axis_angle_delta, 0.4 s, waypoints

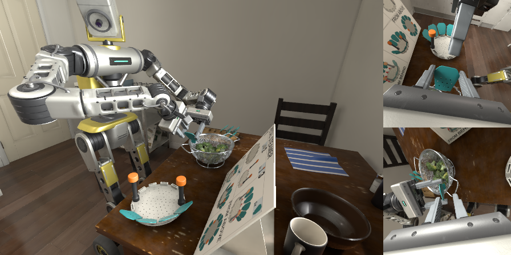R 453 -31 216, 1 64 -77, -1 -77 -64, 28. L 455 20 183, -2 -77 -64, -100 1 1, 57. Base. Camera 796 -573 484, -46 81 -37, 87 49 1

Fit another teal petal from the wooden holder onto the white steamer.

right position: 0.1 4.7 -3.0; rotation: 0.63 -0.12 -0.77 0.2
left position: 0.1 0.1 0.0; rotation: -0.01 -0.08 1.00 0.9; gripper: 5.2
base: 0.0 0.0 0.0
